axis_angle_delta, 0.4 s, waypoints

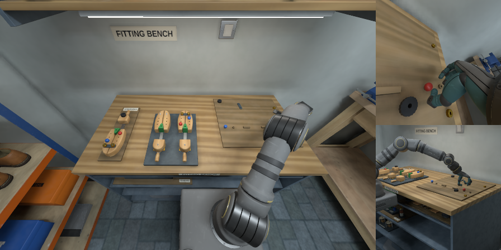R 522 -392 48, 0 0 -100, 75 -66 0, 18, tips 13 18 90, 14 61 92, 5 36 62. Base. Head 0 49. Camera 17 158 623, 65 0 -76, 0 -100 0

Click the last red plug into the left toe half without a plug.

position: 0.1 0.1 -2.8; rotation: -0.33 0.03 0.94 0.1; gripper: 1.8; thumb: 0.0 0.0 0.0; index: 0.0 0.0 0.0; middle: 0.0 0.0 0.0
